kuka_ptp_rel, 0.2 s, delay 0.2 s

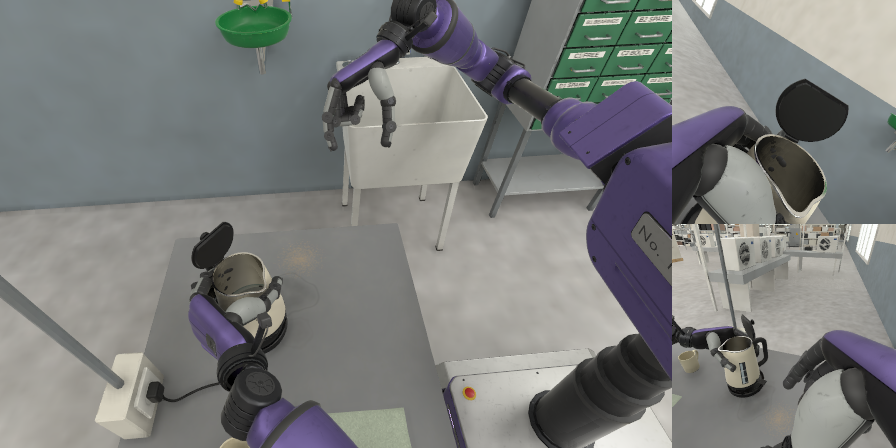R joints 49 80 -7 115 102 -76 43, 652 -493 386, 0 56 -83, 100 0 0, 72, tips 27 14 218, 26 150 220, 11 76 130, -17 70 116, -37 69 104. L joints 84 9 -78 56 125 -30 21, 950 -233 191, -31 -88 -37, -95 33 1, 105, tips 24 -11 217, 36 -138 219, 7 -148 219, -22 -154 213, -49 -155 191. Torso joints 302. Camera 766 302 938, -4 -68 -73, -100 8 -2

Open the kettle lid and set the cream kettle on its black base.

R: PTP_REL {A1 -0.11, A2 0.00, A3 0.00, A4 -0.06, A5 0.01, A6 0.06, A7 -0.07}
R: GRIP(72.5)
L: PTP_REL {A1 -0.10, A2 -0.30, A3 0.26, A4 -0.58, A5 0.03, A6 -0.29, A7 -0.34}
L: GRIP(90.2)
